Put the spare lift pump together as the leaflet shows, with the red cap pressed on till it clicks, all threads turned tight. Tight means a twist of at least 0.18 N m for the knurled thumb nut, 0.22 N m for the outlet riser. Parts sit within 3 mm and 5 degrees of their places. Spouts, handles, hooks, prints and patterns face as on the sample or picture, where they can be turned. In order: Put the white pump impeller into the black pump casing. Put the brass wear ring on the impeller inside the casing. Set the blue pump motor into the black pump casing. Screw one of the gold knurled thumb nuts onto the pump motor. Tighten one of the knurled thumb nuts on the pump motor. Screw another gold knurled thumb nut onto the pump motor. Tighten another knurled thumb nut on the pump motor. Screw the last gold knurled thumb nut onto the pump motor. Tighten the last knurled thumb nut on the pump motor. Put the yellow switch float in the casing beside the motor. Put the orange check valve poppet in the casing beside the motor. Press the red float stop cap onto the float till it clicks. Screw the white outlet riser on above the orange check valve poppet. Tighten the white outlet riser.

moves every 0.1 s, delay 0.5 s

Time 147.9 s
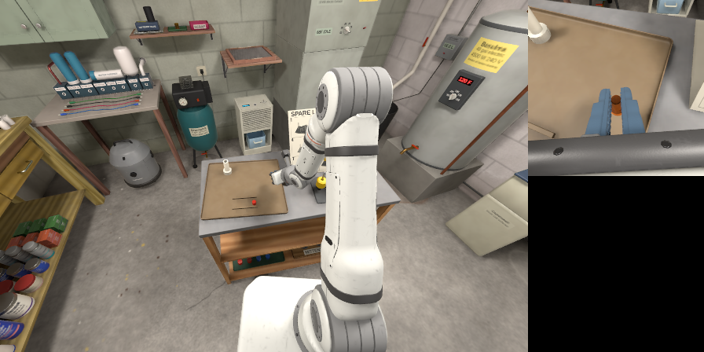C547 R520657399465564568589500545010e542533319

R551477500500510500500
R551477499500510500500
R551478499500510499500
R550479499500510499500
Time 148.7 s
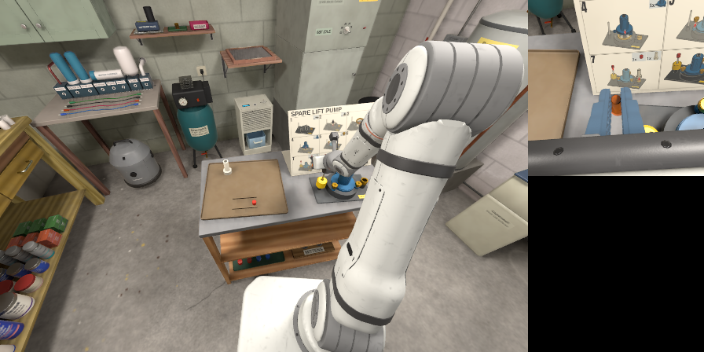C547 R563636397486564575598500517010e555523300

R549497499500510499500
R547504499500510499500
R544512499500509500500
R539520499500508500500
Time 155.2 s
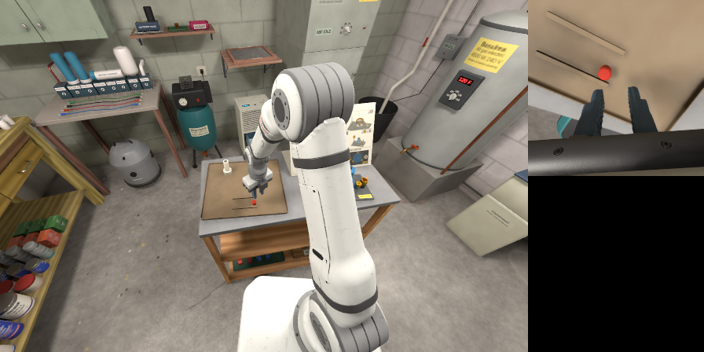C547 R495665371500600501580500560026e517535317

hold
R500506500
R500513500
R500518500
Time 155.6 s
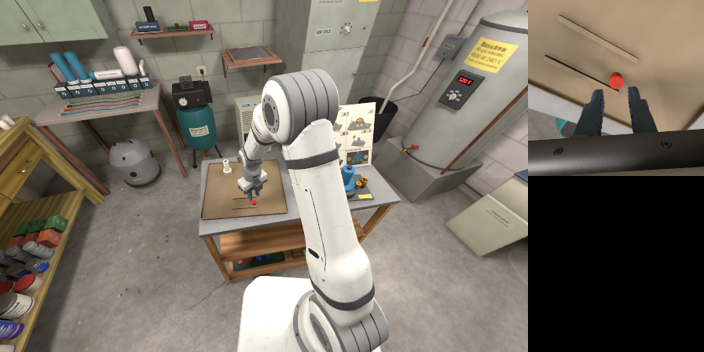C547 R493667371501600500579500562026e516536318

R500518500
R500516500
R500514500
R500508500
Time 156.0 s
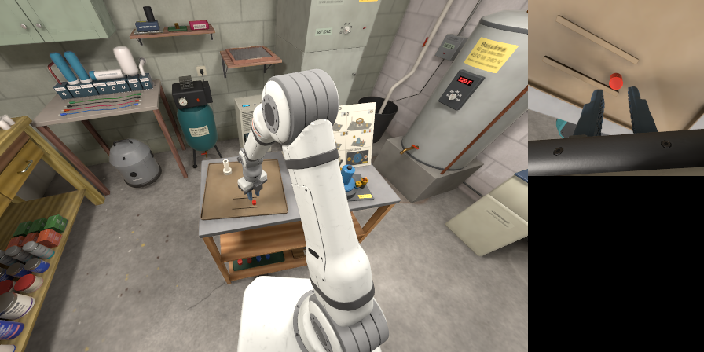C547 R493669371500600500579500562026e515537319

hold
hold
R500500500500500500482
hold
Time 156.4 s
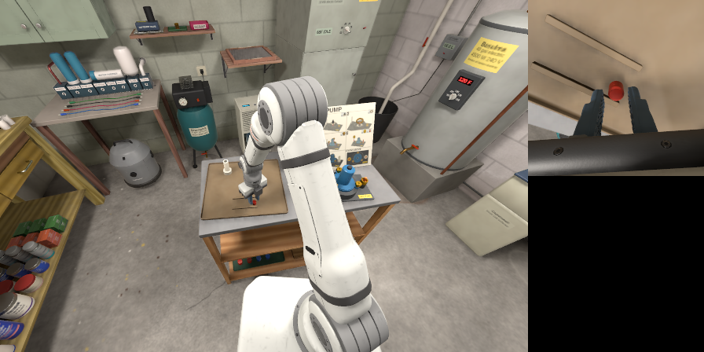C547 R493676371500600500579500562026e513541323

hold
hold
hold
hold
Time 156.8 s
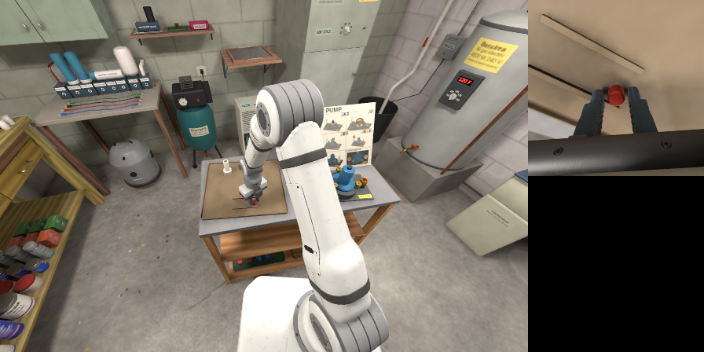C547 R493678371500600500579500562024e513542324

R501494500
R502485500
R510477502500496500500
R523473505500489500500
R533474508500485500500
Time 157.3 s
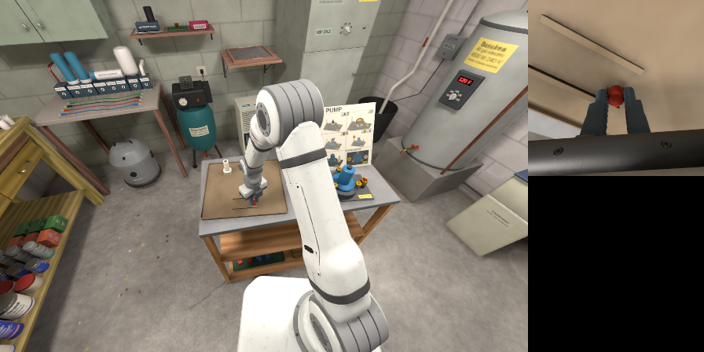C547 R493678371500600500579500562017e513542324

R537477509500483500500
R537480510500483500500
R537482510500483499500
R538484510500482499500
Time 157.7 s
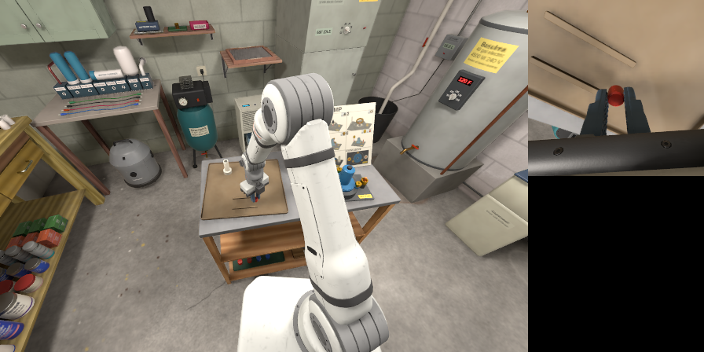C547 R498669372500600500574500567017e518536320

R538485510500482499500
R538486510500482500500
R537486509500482500500
R537486509500483499500
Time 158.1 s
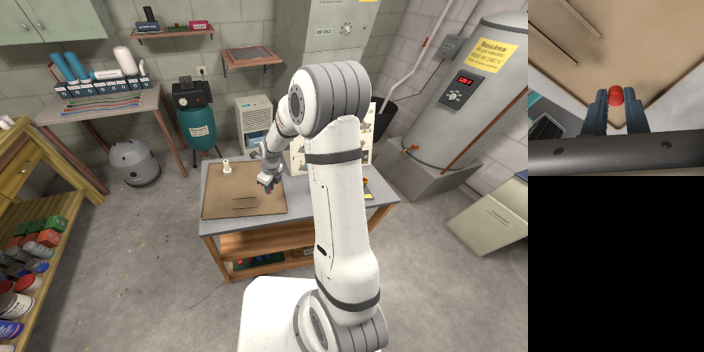C547 R514660376500600500555500584017e528532316

R537486510500483499500
R537487510500482500500
R538488510500482500500
R538488510500483499500
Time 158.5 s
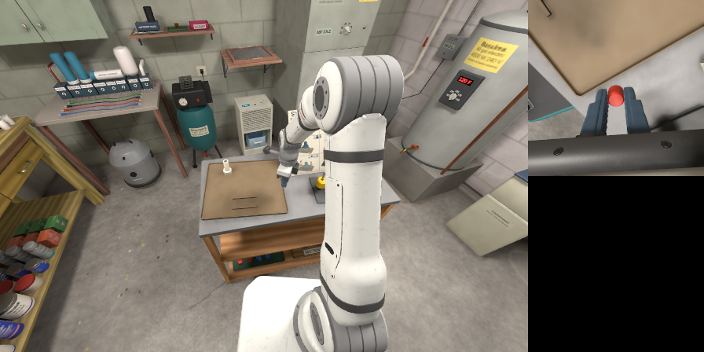C547 R530654380499600500530500595017e536530314

R537488509500483499500
R537490509500482500500
R538491510500482500500
R534496509500485499500
